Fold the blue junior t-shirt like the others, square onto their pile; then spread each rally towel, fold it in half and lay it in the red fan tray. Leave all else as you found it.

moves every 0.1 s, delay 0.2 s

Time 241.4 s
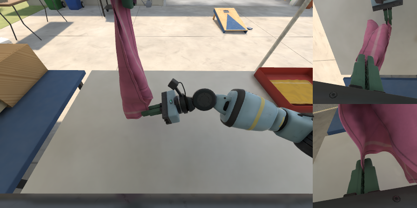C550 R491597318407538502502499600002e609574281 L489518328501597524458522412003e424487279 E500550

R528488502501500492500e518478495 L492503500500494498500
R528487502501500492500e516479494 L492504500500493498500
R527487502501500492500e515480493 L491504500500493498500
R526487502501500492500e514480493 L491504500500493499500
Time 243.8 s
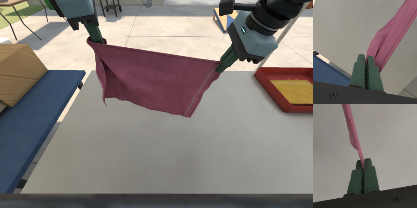C550 R550556330481596523501477597002e622526276 L466542332500597525530523408004e401498278 E500550

R512492503502503491500e495488500 L494510502500495500500e507474482
R511495503501502492500 L493508502500495500500e507478485
R509496503502502494500 L493505502500496500500e504485489
R508499503501502495500 L493505502500498501500e503491493
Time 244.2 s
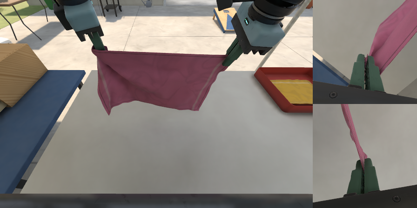C550 R553552331494596526501474596002e619521277 L465547333501597524540522411004e402493274 E500550

R507499502 L493503501500499501500e502493494
R507500501500501497500
L494500500
R506501501
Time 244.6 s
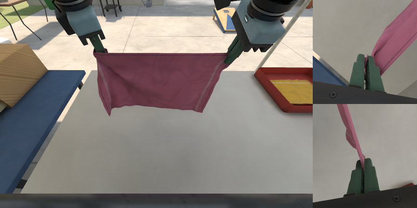C550 R554551332499596527501473596002e618519277 L465548333502597524544521413005e404488271 E500550

L494501501
hold
hold
hold
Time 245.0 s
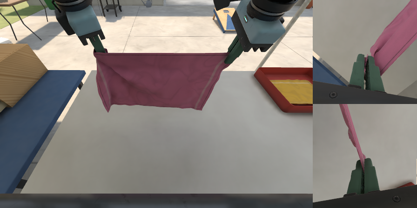C550 R554551332500596527501473596002e618518277 L465549333502597524544521413005e404488271 E500550

hold
hold
hold
hold
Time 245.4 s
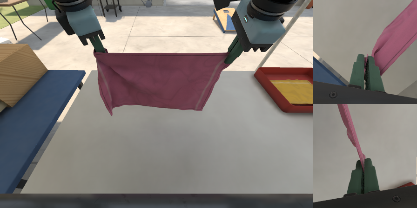C550 R554551332500596527501473596002e618518277 L465549333502597524544521413005e404488271 E500550

hold
hold
hold
hold
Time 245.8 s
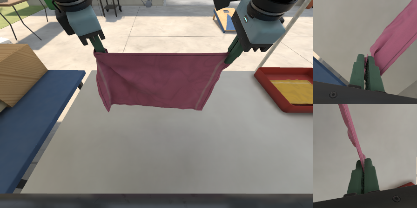C550 R554551332500596527501473596002e618518277 L465549333502597524544521413005e404488271 E500550

hold
hold
hold
hold
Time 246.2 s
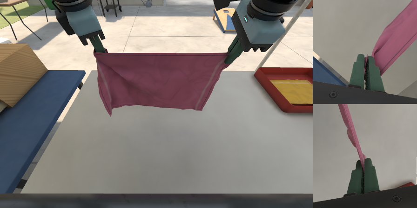C550 R554551332500596527501473596002e618518277 L465549333502597524544521413005e404488271 E500550

hold
hold
hold
hold
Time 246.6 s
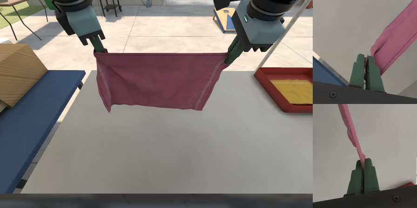C550 R554551332500596527501473596002e618518277 L465549333502597524544521413005e404488271 E500550

hold
hold
hold
hold
R505501501
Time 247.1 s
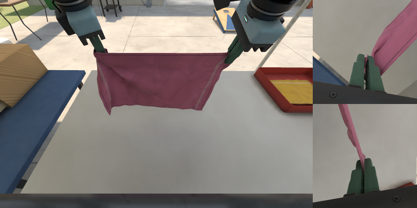C550 R554551332500596527501473596002e618518277 L465549333502597524544521413005e404488271 E500550

R504501501 L495500500500501503500
R503501501 L496501500500502503500
R503501501 L497501500500503503500e499504503
R502502501 L498501501500503503500
R501502502501501499500 L498501501500503503500e500505505
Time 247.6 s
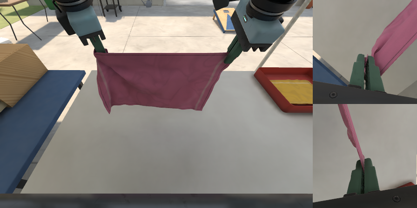C550 R554551332500596527501473596002e617518278 L465549333501597524543521412005e405488271 E500550

R502502503502501499500 L499500502501503503500
R502503505504501499500 L500501504503502502500e503497499
R503504508505501500500 L501503508505501502500e507492496
R503505512505500500500 L501504512506500501500e510490496
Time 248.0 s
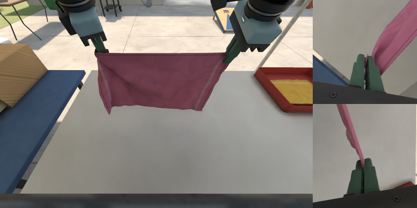C550 R554551333501596529501471596002e617518278 L465549334500597525539523411005e405490272 E500550

R504507516505500500500 L501505516506500501500e510492498
R503509520506501500500 L501507519506501501500e511495501
R504511523506501500500 L501509522506501501500e512498504
R504512525506500500500 L502510525506501501500e512501507
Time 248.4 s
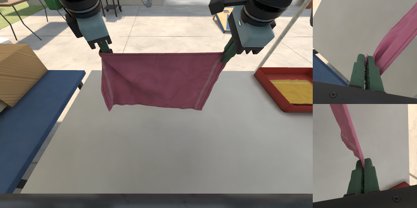C550 R554553337501593536501464593002e617520278 L467551338499595532539530413004e409486272 E500550

R505512528506500500500 L502512529506500500500e513504511
R506514531506500499500 L502513531506500500500e513507513
R507516534506500499500 L502514534506501501500
R508516535506500500500 L501515535506501501500
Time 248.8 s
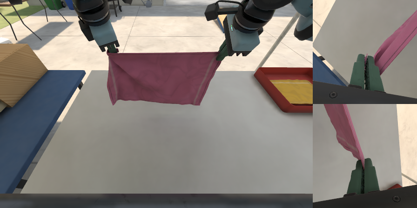C550 R555557348501590543502457590002e616523280 L468555349500592540539537416004e414487275 E500550

R508514532506500500500 L501513532505500501500e506519518
R507512526505500500500 L500511527504500501500e502521517
R506509519 L498508519503500501500e500516512
R505507513502501500500 L498505513503500501500e499511507
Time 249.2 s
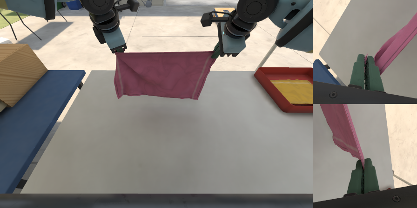C550 R558564361501587550501450587002e614527283 L470561362500588547539543419004e419493282 E500550

R505503507 L497502507
hold
hold
hold
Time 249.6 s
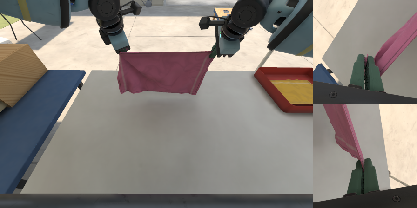C550 R559566367501585553501447585002e613529284 L471564368500587550539546420004e419499286 E500550

hold
hold
hold
hold
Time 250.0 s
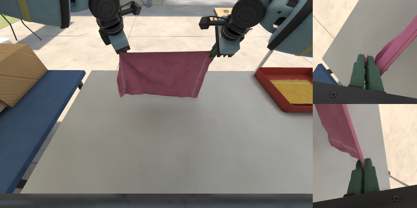C550 R559566367501585553501447585002e613529284 L471564368500587550539546420004e419499286 E500550

hold
hold
hold
hold
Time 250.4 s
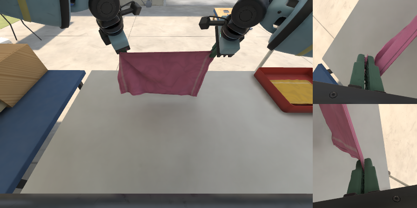C550 R559566367501585553501447585002e613529284 L471564368500587550539546420004e419499286 E500550

hold
hold
hold
hold
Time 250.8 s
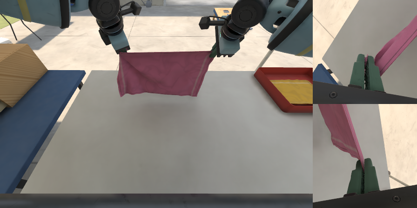C550 R559566367501585553501447585002e613529284 L471564368500587550539546420004e419499286 E500550

hold
hold
hold
hold
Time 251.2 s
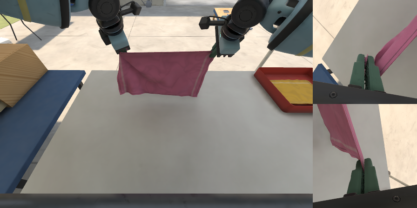C550 R559566367501585553501447585002e613529284 L471564368500587550539546420004e419499286 E500550

hold
hold
hold
hold
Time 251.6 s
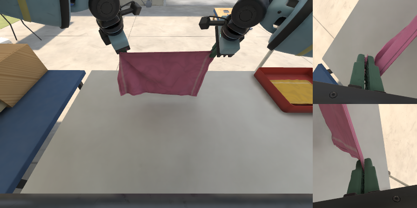C550 R559566367501585553501447585002e613529284 L471564368500587550539546420004e419499286 E500550

hold
hold
hold
hold
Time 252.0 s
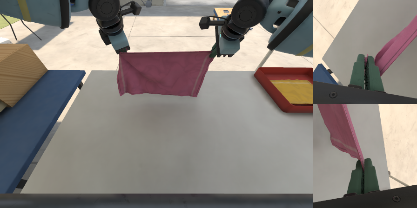C550 R559566367501585553501447585002e613529284 L471564368500587550539546420004e419499286 E500550

hold
hold
hold
hold
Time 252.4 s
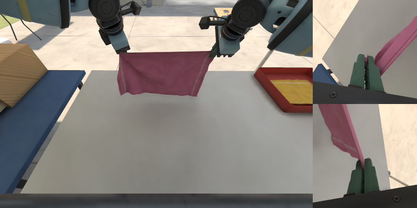C550 R559566367501585553501447585002e613529284 L471564368500587550539546420004e419499286 E500550

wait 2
R502502500 L496501500500501502500
R500504499 L495502499500502502500e494504501
R499505498 L494503498500503502500e491507502
R497506497501500500500 L494505497500504503500e490507501
R494507495 L494507496500505504500e491507501
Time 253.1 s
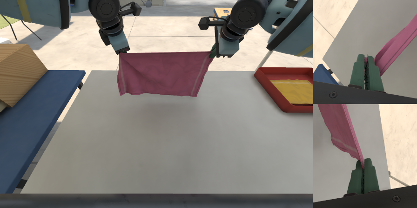C550 R558567367501585553501447585002e613529285 L470565368500587550538546420004e418499286 E500550

R492509494 L494508495500505504500e490507501
R490511493501500500500 L492510493500506505500e488509501
R487513491 L492511491500508505500e485512501
R486515488501500500500 L492514489499510506500e483514500
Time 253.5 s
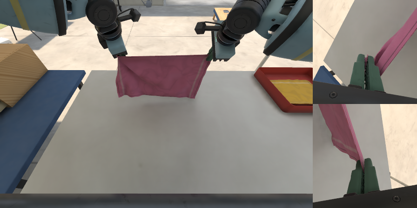C550 R555569365501584554501446584002e612530285 L469567366500587550531548418004e414502287 E500550

R486515487501500500500 L492514488500510506500e485510499
R488517486 L493516486499509505500e487506497
R490517484 L494516485499508504500
R492519482498500500500 L494518483498506504500e487511499
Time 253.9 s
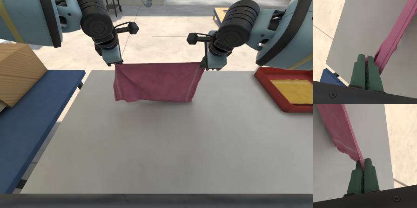C550 R550575360502583555501445583002e612532286 L466573361500587550516549415003e408507287 E500550

R493517482498500500500 L494518482497505503500e485514499
R493519481497500500500 L494519481497505502500
R494519480497500500500 L494518481497505502500
R495518480498500500500e502503499 L494518480497504502500
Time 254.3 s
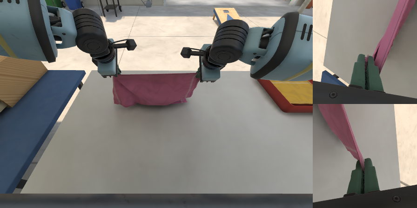C550 R546582353502584554501446584002e612534286 L463580354500588548505548412003e402511286 E500550

R495518479498500500500 L495519479497504503500
R495518479497500500500 L495519478498504503500e489511498
R496519479497500500500 L495519478498505502500e487516498
R496519479497500500500 L494519478497505502500e488513497
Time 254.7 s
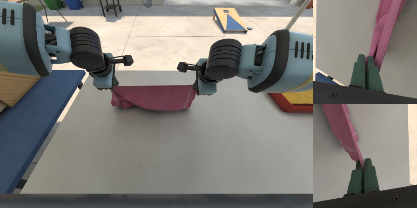C550 R543590344501586551501449586002e613537286 L461588346500590544498544410003e397514285 E500550

R496519478 L495518478497504502500e491509497
R496518478498500500500 L495518478497504503500e491512498
R497518478497500500500 L495518478497505503500e489518498
R496518479497500500500 L495518479497505502500
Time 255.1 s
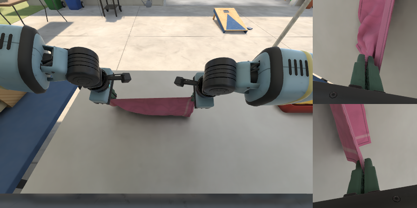C550 R541598335501588548501452588002e613540286 L459596336501591541490541409003e393519284 E500550

R496519478497500500500 L494519479497504502500
R496518479496500500500 L495518479496505502500e491513497
R496519478495500500500 L495519478495505502500e491518496
R495518478494500500500 L494518478494505502500
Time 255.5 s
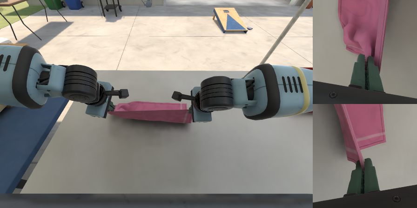C550 R539605327501589545501455589002e613544286 L457603328500593538484537409003e388525282 E500550

R495518478494500499500 L494518478494506502500
R496518478494500499500 L494518478494506503500
R496519478494501500500 L494519477494506503500
R497518478494500500500 L495518477494505502500
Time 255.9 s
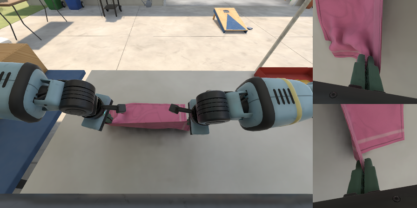C550 R537613316501593537501463593002e611548287 L455611317501595530475529408003e385531281 E500550

R497517478494500500500 L496517478494505502500
R498516478494500500500e497507501 L496517478494506502500e496516496
R499516478493500500500 L497516478494506502500e495517497
R500514480493500500500 L498514480494505501500e499511499
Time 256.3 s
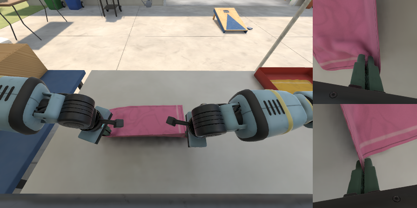C550 R535621307501596529501471596002e610553287 L453619307500598522467521408003e384535280 E500550

R500513481493500500500 L498513482493504501500
R501511483494500499500 L499511483493503501500
R501508486495500499500 L499508486495503501500
R501507489496500500500 L499507489496502501500
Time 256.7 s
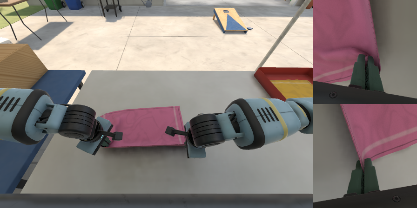C550 R534627298500598520502480598002e609557287 L452625299500599513460512409003e382541280 E500550

R501506492496500500500 L499506491496502501500
R501504494 L499504493
R501503496498500500500 L499503495498501500500
hold
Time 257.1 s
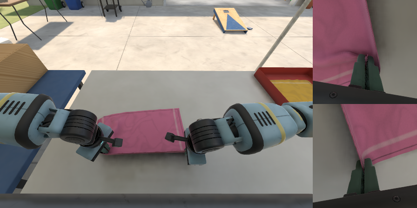C550 R534630293500599514501486599002e609559287 L452628294499600507457506410003e383542280 E500550

hold
hold
hold
L499500501500500501510
L499500501500500501504
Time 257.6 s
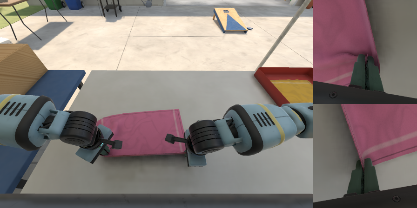C550 R534631291500599512501488599002e609559287 L452629292500600505456505410003e382543280 E500550

hold
L500500500
L500500499499500500510
hold
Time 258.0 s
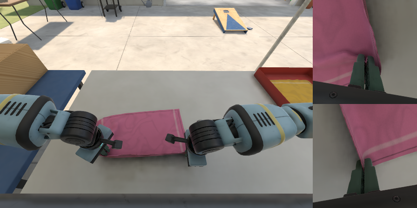C550 R534631291500599512501488599002e609559287 L452629292499600505456504410004e383543280 E500550

L500501499500499499515
L499501498500499499500
L498501497499499500503
L497500497499499500500
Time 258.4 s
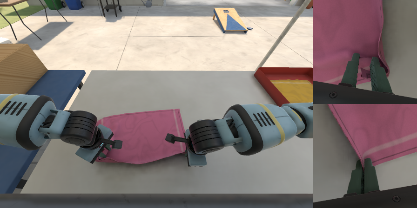C550 R534631291500599512501488599002e609559287 L452629292499600504457503410021e382543280 E500550

R500500499499500500500 L496501497499499500500
L491501496499499500500
R500500499498500499500 L486501494498499500500
R500500499 L482501493498498500500
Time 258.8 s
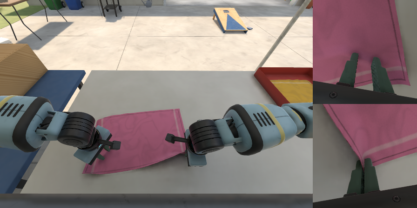C550 R534631291500599512501488599002e609559287 L451629291499600503458503409025e381543279 E500550

R500500498498500500500 L480501493499498500504
L480501493499499500500
R500500498498500500510 L481500493499499500500
R500501497497500500508 L482500493498499500500
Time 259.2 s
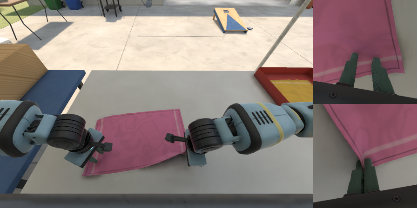C550 R534631291501600510501490600002e609559287 L443630288499600501460501408029e375544272 E500550

R499501496496500500515 L482500493498500500500
R500501495496500500500 L482500493498500500500
R500500494495500500512 L483499494497500500500
R500500493495500500500 L486499495
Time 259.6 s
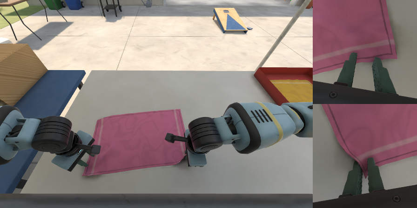C550 R534631290501600506501494600018e609559287 L435630285500600499461499408029e369544263 E500550

R500500492495500500500 L489499497498500500503
R500500490495500500500 L491497498498502500500
R501500489495500500504 L493493500499504500500
R501499487494500500500 L496489502499505500500
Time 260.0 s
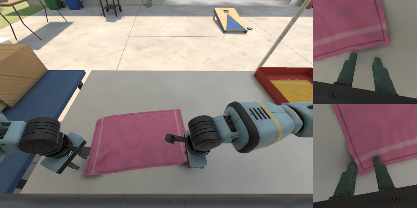C550 R534631287501600498501502600030e609560287 L429629283500600495461496408032e365544257 E500550

R501499486494500500500 L497487502499504500503
R501499488494500500500 L497486502499504500500
R502498491494501500504 L497485503499505500503
R503496496497502500500e503495499 L497484505500508500500
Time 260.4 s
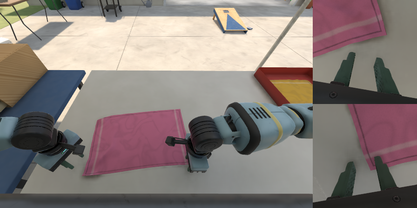C550 R534631282500600491501509600034e610561286 L427626283500600494456494410035e363543254 E500550

R504494500500504499503 L498484507501511500503
R506489502502505499500 L499485508502513500500
R508485504502505500500 L499484511502514500503e500491501
R509481506503505500500 L499484513502513500500e500491501
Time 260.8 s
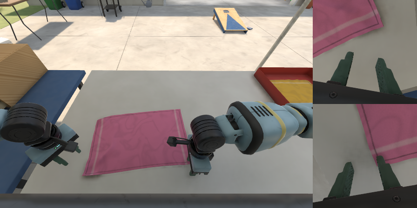C550 R535629279500599486505514599041e611559286 L426619285499600494445494416041e362541252 E500550

R510478507503504499504 L499484514502512500500e501492502
R511477508502504499500 L499485515501512499500
R510479509501504499500 L499486515501511499503
R509481509501503500500 L500487513501509500500
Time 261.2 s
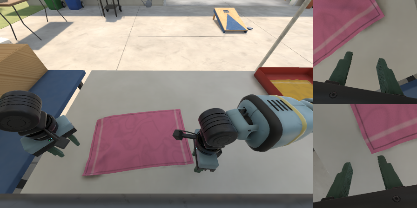C550 R539622281500599490512510599045e615554283 L425612291499600497430497429044e363537252 E500550

R508483508501502500500 L500489511501507500500
R507486507501502499500 L500491509501506500500
R506489505501502499503 L500493507501504500500
R504491505 L500495506501503500500
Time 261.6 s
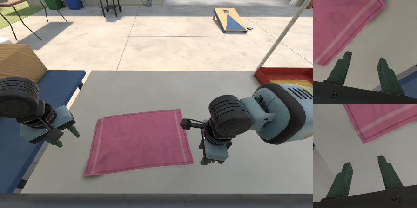C550 R543613285500600491517508598045e619549281 L425606296499600499421499439047e364535254 E500550

R503493504501501500500 L500497504
L500498502500501500500
L500499501500501500500
hold
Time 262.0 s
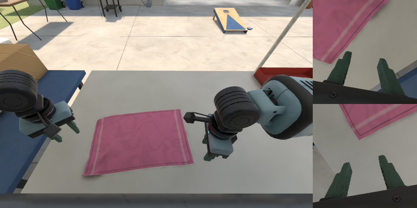C550 R545609287501600493519507598048e621547280 L425604299499600500418499443047e364534255 E500550

R500500500
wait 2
R500500502500499500500 L502501499
R499500504500497500500 L503501498500501500500
R498500506500495500500 L505501498
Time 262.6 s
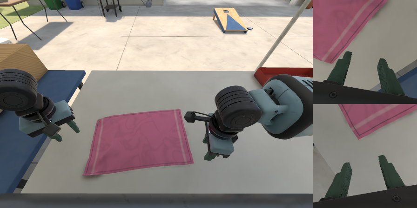C550 R545609287501600493519507598048e621547280 L425604299499600500417499444047e364534255 E500550

R497500508500494500500 L507501498500502500500
R497500511500493500500 L509501497500502500500
R496500513501490501500 L511502496500503500500
R493500516501488501500 L514503495500504500500
